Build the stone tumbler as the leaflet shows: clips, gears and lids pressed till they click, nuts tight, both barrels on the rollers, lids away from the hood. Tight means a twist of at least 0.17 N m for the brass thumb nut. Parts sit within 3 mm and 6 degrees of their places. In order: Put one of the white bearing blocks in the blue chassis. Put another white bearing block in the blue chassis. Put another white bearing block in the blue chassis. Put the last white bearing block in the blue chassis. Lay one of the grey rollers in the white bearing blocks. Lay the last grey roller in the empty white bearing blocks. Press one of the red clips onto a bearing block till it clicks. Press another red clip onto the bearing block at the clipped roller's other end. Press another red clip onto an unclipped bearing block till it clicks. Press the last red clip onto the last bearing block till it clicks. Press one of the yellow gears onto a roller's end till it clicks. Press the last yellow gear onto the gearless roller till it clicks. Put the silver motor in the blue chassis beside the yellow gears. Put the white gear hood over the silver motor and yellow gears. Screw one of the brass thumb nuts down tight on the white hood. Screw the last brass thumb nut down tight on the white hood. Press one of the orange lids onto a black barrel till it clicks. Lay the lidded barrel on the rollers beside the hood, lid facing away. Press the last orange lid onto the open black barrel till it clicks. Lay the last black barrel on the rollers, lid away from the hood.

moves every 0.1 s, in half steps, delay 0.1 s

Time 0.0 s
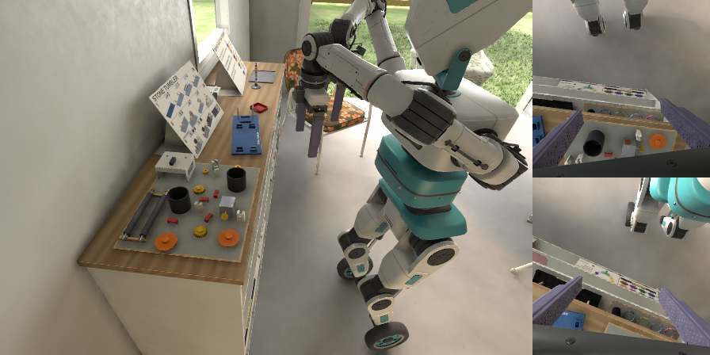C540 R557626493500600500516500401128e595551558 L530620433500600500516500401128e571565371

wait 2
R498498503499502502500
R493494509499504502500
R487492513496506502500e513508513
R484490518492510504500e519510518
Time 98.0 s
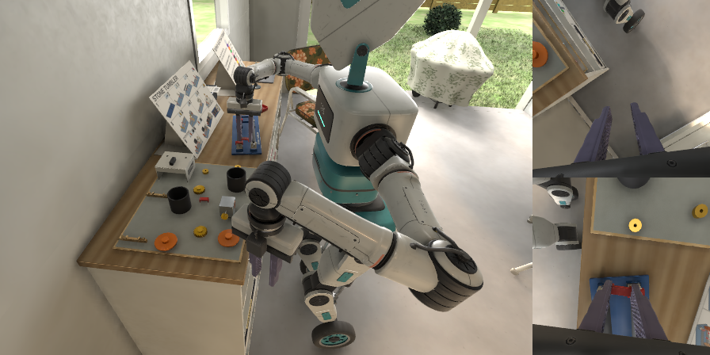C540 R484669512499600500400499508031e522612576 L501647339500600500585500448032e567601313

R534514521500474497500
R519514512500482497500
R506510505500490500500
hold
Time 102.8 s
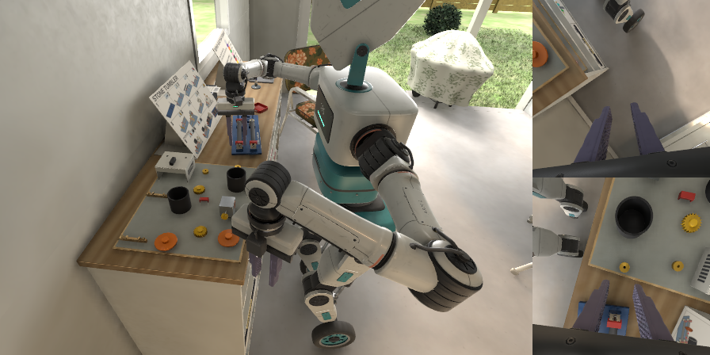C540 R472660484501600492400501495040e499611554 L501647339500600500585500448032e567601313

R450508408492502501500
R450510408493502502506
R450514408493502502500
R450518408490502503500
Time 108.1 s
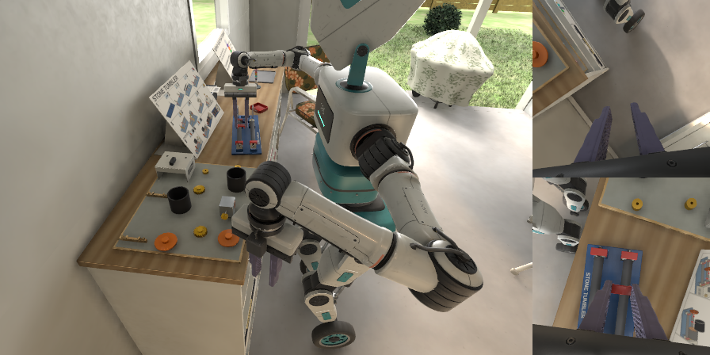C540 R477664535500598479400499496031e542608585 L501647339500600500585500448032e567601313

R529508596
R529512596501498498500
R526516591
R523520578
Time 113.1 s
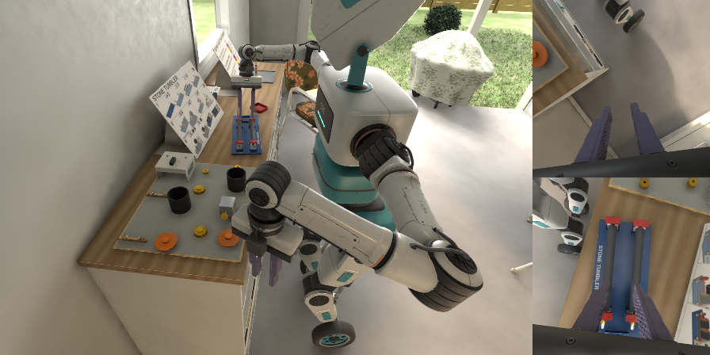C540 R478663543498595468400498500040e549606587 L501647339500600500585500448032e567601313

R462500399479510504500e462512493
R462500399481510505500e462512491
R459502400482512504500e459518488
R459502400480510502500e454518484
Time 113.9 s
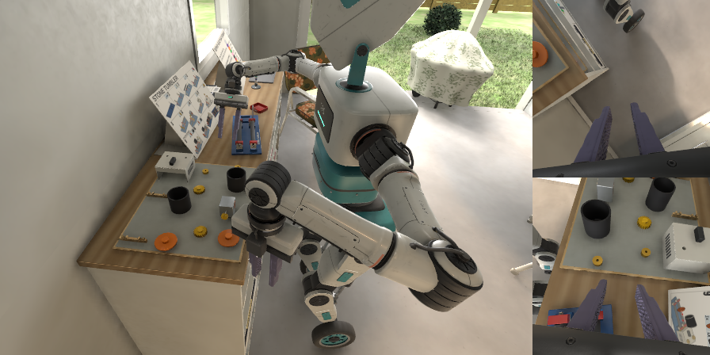C540 R460664499487581443402496517048e529614579 L501647339500600500585500448032e567601313

R459508402481512505500
R459510402481512505500
R459514402479510504506e454524464
R460518405480510502500e457528461
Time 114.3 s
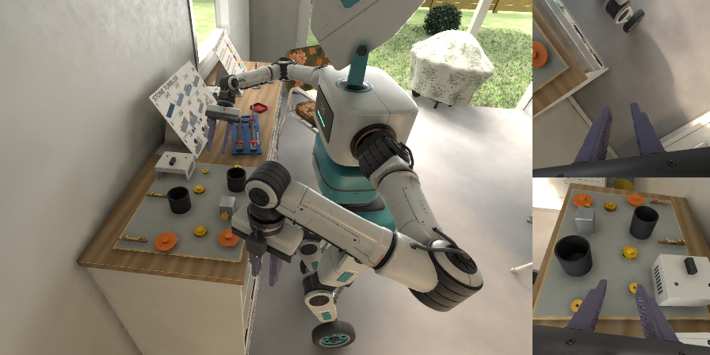C540 R452666476480572434403497525048e518621572 L501647339500600500585500447032e567601313

R460524411482512504500
R465534417481512505500
R472536435484510505500
R479536456488508503500
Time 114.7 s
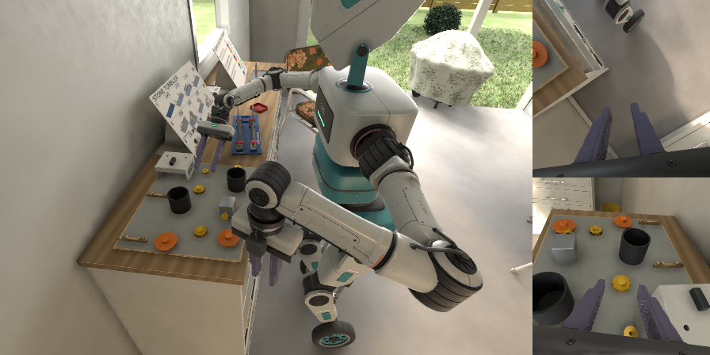C540 R444672457474562426406500533054e511629563 L501647339500600500585500447032e567601313

R486526476490506503500
R496514492
hold
hold
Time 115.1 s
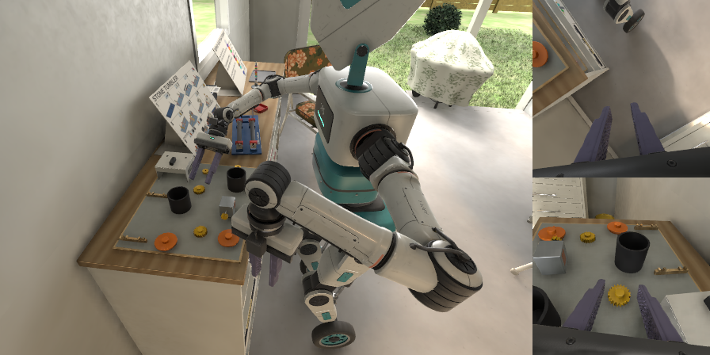C540 R442676452471557423407500536054e511632561 L501647339500600500585500447032e567601313

R499500502
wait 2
R498508496
R497518490
R495524486
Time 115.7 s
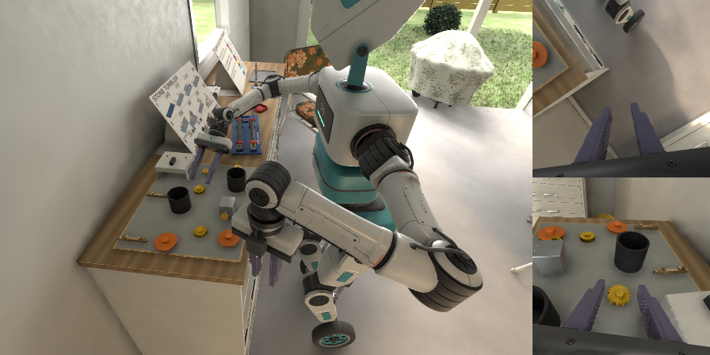C540 R441678452471557424407500536054e510633560 L501647339500600500585500448032e567601313

R494526488
R496524489
R496518492
R498510496
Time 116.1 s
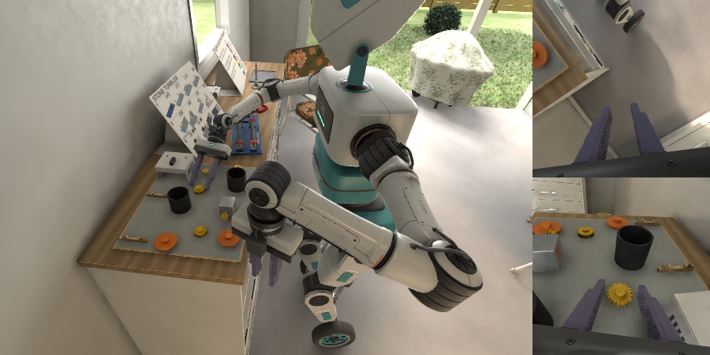C540 R440683449471557423407500536054e509636557 L501647339500600500585500448032e567601313

hold
hold
R500500500500500500460
R500500500500500500460
R500500500500500500460
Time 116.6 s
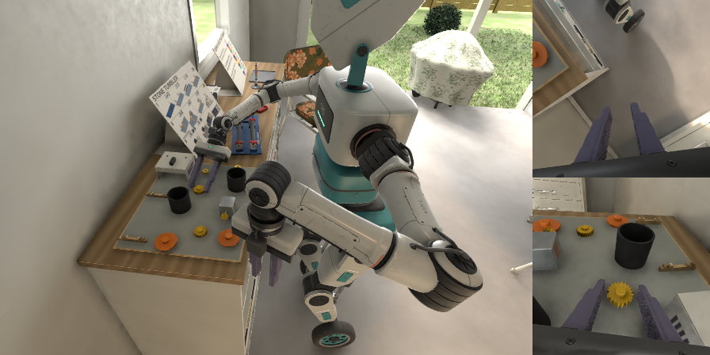C540 R440684449471557424407500536054e509636557 L501647339500600500585500448032e567601313

hold
R500500500500500500460
R500500500500500500490
R500500500500500500490
R500500500500500500490
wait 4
R500484503500502497500 L498500526504498498500
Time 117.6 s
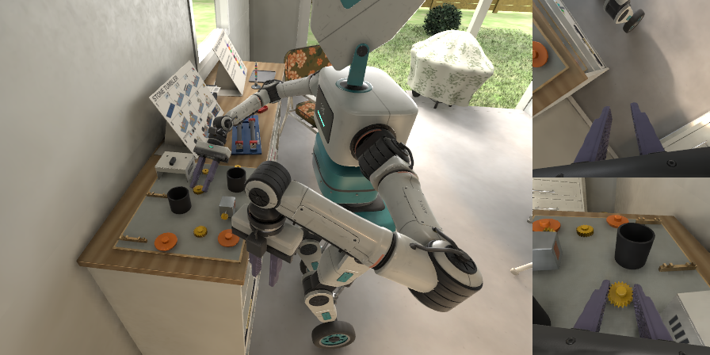C540 R440684449471557424407500536039e509636557 L501647339500600500585500448032e567601313

R501468511499506494500 L493500555508496499500
R504460524499512489500 L490500581511494499500
R507460533496518482500 L487500599515492497500
R508464542496522476500 L486502606516492495500
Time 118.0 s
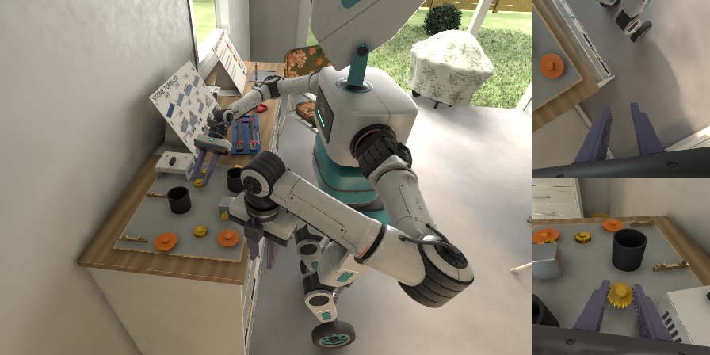C540 R441676454469559426411509544039e510631561 L499647355502600508587502451032e561597314

R509472550497524475500 L487502609516490495500e450470512
R511476554495526474500 L485502610518490496500e451470515
R513480555495526474500 L485500610518492496500e449474516
R511484557495524474500 L487502609518492496500e446478521
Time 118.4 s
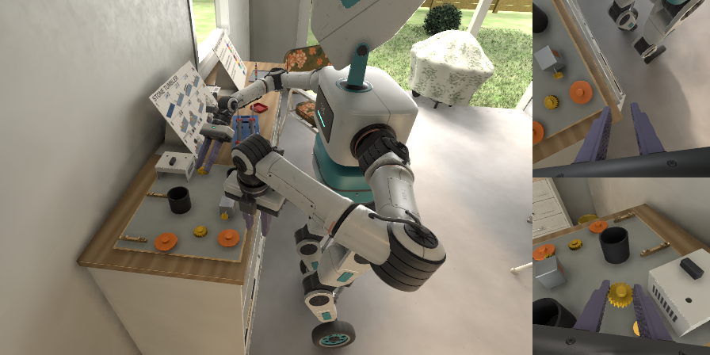C540 R443670465466563430425527560039e516625569 L495647379505598520591504458032e549591317

R511486557495524474500 L484502609518490496500e444482523
R513488555496526472500 L484502609518490496500e445482525
R511490557498526473500 L484502609517492498500e444482530
R513490558497524475500 L485504607517492498500e444486533
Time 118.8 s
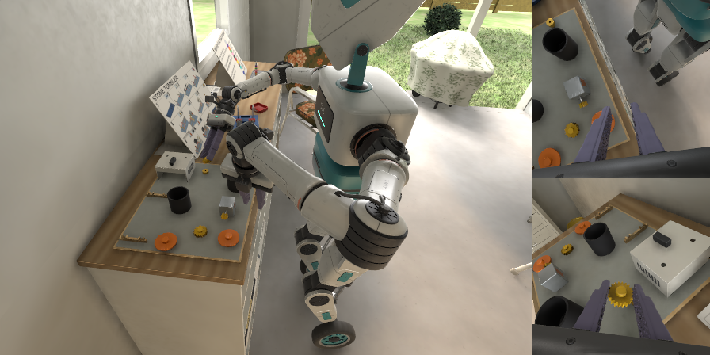C540 R446668478467568435445542572039e522620575 L492648403506595531593506464032e535586323

R512490560495524474500 L484502609520490498500e446488537
R512492560495526474500 L484502609520490498500
R513494558497526475500 L484504609518490496500
R514494557497526475500 L484504609518490496500
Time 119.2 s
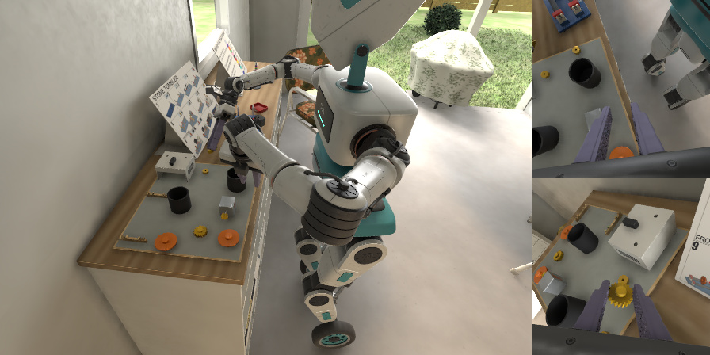C540 R449666491468572439469553579038e529616579 L489649427506590544596507472032e523584332

R513494558495526474500 L482504608517492498500
R515494559495524474500 L482506608517492498500e447500555
R515496559496524472500 L482506608520490498500e453502554
R515496559496526472500 L482506608520490498500
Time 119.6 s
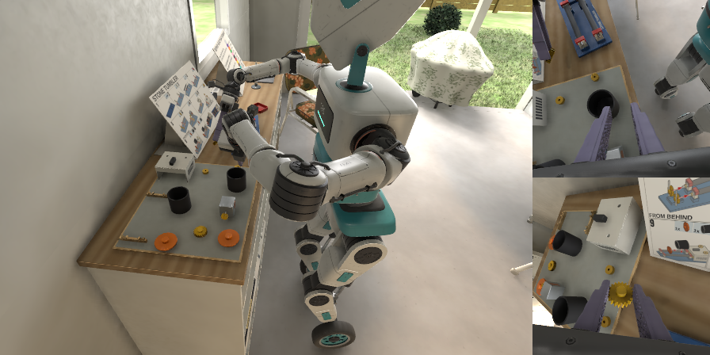C540 R452664504471577442497559580038e535613583 L486650450506584555598507479032e511585345

R513496558497526475500 L482506608517490498500
R515496559497526475500 L482508608517490498500
R515498559495526474500 L481510606517490498500
R513498558495524474500 L481512606517490498500
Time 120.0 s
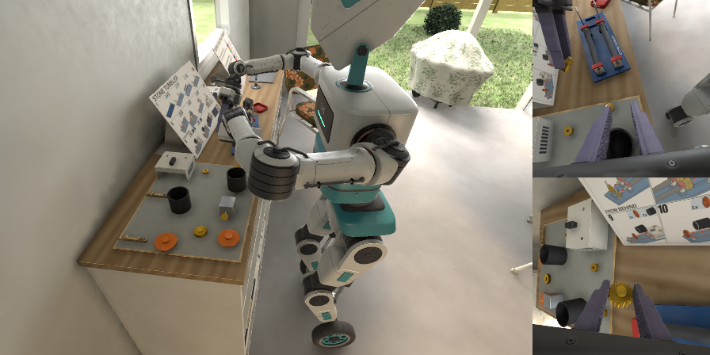C540 R455664517476580445525560576038e540610585 L482652474504576564599506487032e501588359

R516498558496524472500 L481512606518490499500e470516571
R516496558498526473500 L482514605520490498500e475520572
R515496559497526475500 L480514604517490498500
R513498558495526474500 L480518604517490498500
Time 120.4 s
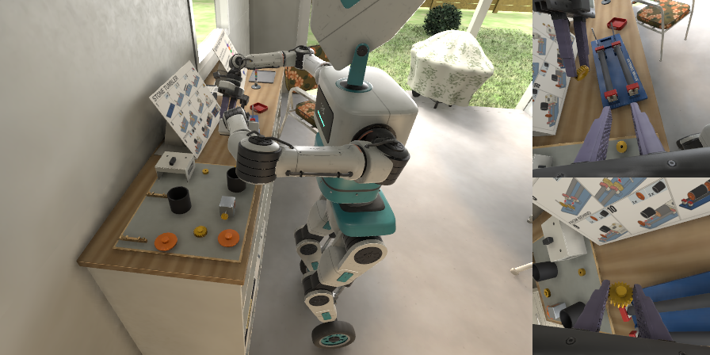C540 R458663532482583447554553565038e543609586 L478656500501567575600504495032e495593376

R516500558495526474500 L480522604517490498500
R516498558498524473500 L480528601517490498500
R516498558498524473500 L482532598517490498500
R514500557495526474500 L482540592517490498500
